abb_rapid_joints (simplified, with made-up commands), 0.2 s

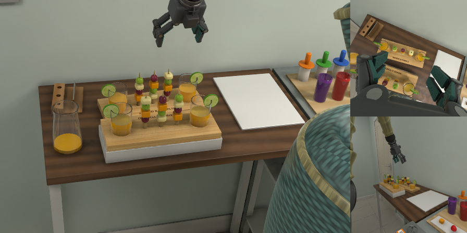R joints 167 0 26 111 -32 -43 62, 685 -31 288, 39 -12 -91, -29 -96 0, 100. Torso joints 539. Base. Camera -300 770 955, 62 -51 -59, -60 -80 7
MoveAbsJ [166.7,0.0,26.0,110.6,-32.0,-43.3,62.1], v10, fine, tool0;
g_MoveTo 100.4;
Set_torso [539.2];
Set_base [0.0,0.0,0.0];

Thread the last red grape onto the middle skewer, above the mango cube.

Stop;
